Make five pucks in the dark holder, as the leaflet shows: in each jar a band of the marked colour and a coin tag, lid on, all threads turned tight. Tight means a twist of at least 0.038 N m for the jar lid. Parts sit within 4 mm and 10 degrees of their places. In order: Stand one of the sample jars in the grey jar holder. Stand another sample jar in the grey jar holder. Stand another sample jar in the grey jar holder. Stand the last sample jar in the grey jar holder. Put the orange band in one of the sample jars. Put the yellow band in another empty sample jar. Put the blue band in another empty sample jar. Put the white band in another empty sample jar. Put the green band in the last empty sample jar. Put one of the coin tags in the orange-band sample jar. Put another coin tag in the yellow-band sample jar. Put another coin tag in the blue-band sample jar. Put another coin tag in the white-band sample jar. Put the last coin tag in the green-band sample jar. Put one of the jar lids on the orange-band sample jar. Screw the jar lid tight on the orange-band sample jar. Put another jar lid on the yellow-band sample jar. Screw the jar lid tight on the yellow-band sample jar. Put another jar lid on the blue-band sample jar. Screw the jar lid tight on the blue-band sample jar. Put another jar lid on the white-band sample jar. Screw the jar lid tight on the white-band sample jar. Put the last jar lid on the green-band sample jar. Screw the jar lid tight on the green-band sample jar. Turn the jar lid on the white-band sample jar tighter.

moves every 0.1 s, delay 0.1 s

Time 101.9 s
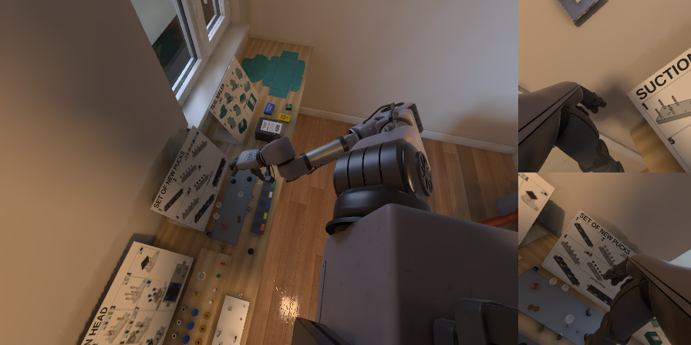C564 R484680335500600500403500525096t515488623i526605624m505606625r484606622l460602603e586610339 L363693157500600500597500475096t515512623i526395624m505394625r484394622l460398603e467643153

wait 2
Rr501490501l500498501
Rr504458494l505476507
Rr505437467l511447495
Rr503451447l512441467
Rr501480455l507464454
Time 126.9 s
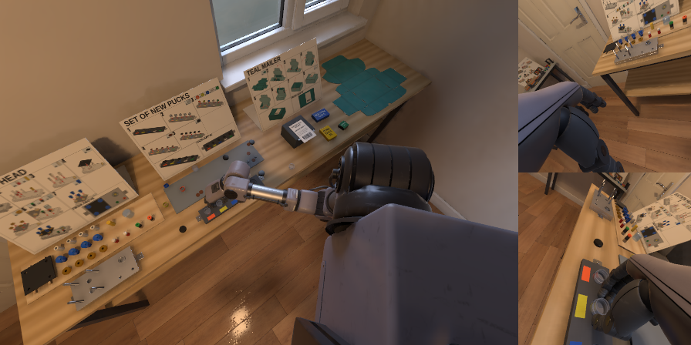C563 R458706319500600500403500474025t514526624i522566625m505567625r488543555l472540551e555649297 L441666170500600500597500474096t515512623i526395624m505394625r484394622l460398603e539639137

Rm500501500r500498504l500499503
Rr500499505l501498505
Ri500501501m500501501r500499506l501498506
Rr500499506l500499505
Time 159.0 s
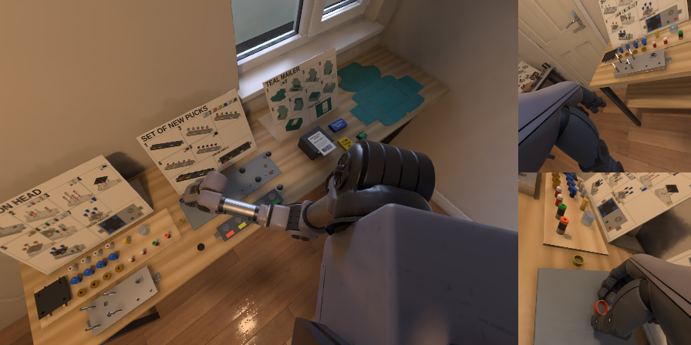C564 R435713316500600500400500508025t515526624i522567625m505567625r489540566l473537560e532655283 L441671168500600500597500475096t515512623i526395624m505394625r484394622l460398603e538644135

Rt500505500i500496500m500496500
hold
Rt500505500i500496500m500496500
Rt500505500i500496500m500496500
Rt500505500i500496500m500496500
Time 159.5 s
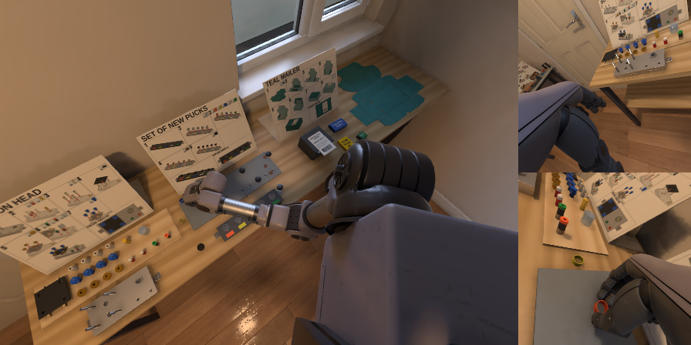C564 R435713316500600500400500508019t515529624i522564625m505563625r489540566l473537560e531655283 L441671168500600500597500475096t515512623i526395624m505394625r484394622l460398603e538644135

Rt500501499i500496500m500501500
Rt500501499i500496500m500501500
Rt500506499i500500499m500498499l500500499
Rt501511498i500499499m500495499r500500497l500500498
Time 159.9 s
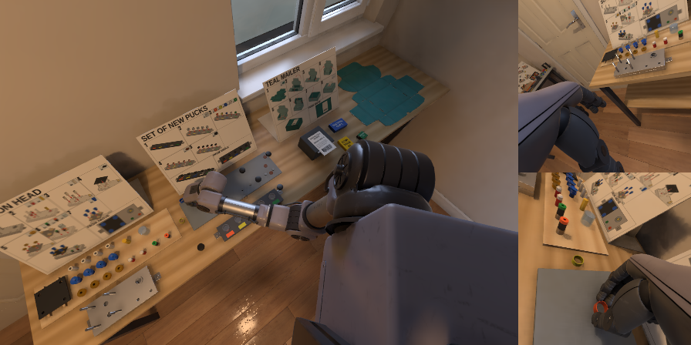C564 R435713316500600500400500508017t515529624i522560625m505562625r489540566l473537560e531655283 L441671168500600500597500475096t515512623i526395624m505394625r484394622l460398603e538644135

Rl500500497
Ri500497500r500500497
Rt501508498i500497499m500495498r500500497l500500498
R501503500l500500498
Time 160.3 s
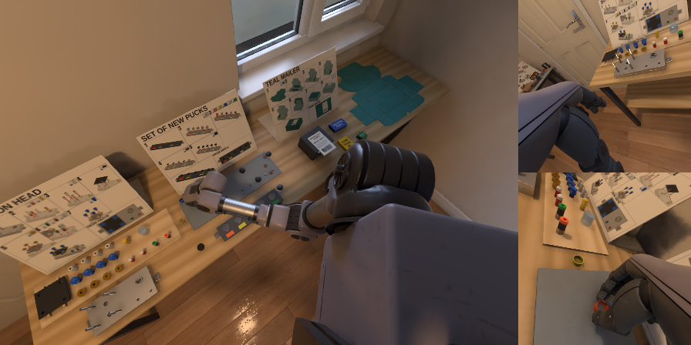C564 R435713316500600500400500508015t515531625i522561625m505561626r489540563l473537557e531655283 L441671168500600500597500475096t515512623i526395624m505394625r484394622l460398603e538644135

Rr500500497l500500498
hold
Rr500501498l500501498
hold
hold
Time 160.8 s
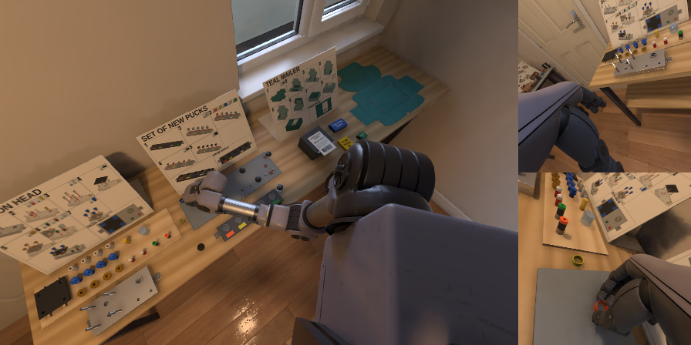C564 R435713317500600500400500508014t515531624i522561625m505561626r488541559l473538554e532655283 L441671168500600500597500475096t515512623i526395624m505394625r484394622l460398603e538644135

Rt500508498r500501499l500501499
hold
R501502499
R501499499
R503493498500498501500
R510484493501491502500
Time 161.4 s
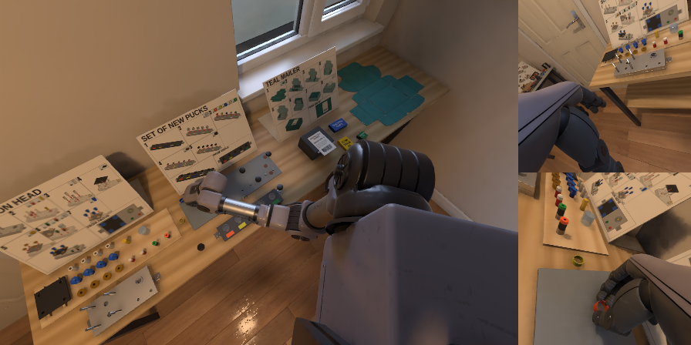C564 R435713316500600500400500508014t515531624i522561625m505561626r488542558l472539553e532655283 L441671168500600500597500475096t515512623i526395624m505394625r484394622l460398603e538644135

R519481486503483503500
R527483478504474504500
R532487474505469505500
R534491473506467505500
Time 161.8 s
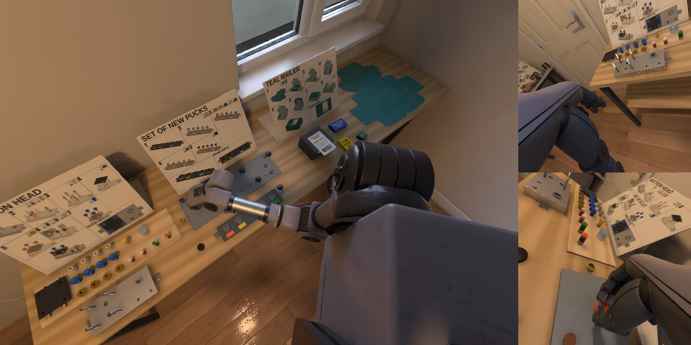C564 R442705310495600504402496483014t515531624i522561625m505561626r488542558l472539553e541656282 L441671168500600500597500475096t515512623i526395624m505394625r484394622l460398603e538644135

R536495472507466504500
R535498472508467503500
R533500473508469502500
R527501478507474501500
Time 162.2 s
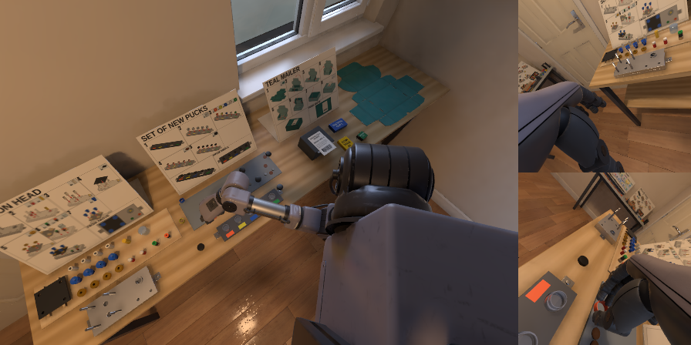C564 R457702299485598511422495437014t515531624i522561625m505561626r488542558l472539553e555655280 L441671168500600500597500475096t515512623i526395624m505394625r484394622l460398603e538644135

R518501485505482501500
R509500493502490500500
R502500498
hold
